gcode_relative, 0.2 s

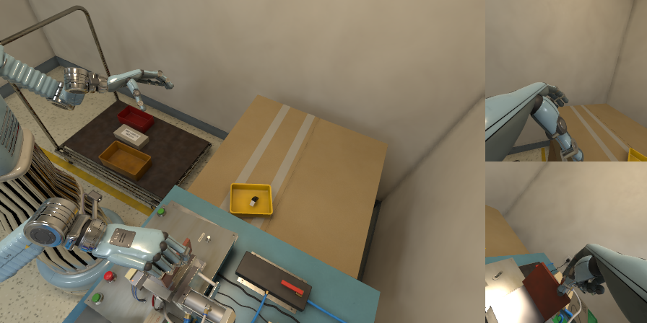R 521 -563 1170, 18 -18 -97, 90 -37 24, 6, tips 17 67 126, 16 110 128, 7 69 81, -10 63 73, -20 60 62. L 558 36 1138, 52 -55 -65, -79 -60 -13, 108, tips 16 -23 126, 25 -155 127, 7 -155 127, -11 -156 122, -28 -156 103. Camera 569 -792 1820, 23 56 -80, 95 -29 8

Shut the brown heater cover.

T1 G91 G1 X-1.3 Y0.5 Z-13.4 A0.0 B0.0 C0.5 S5.7
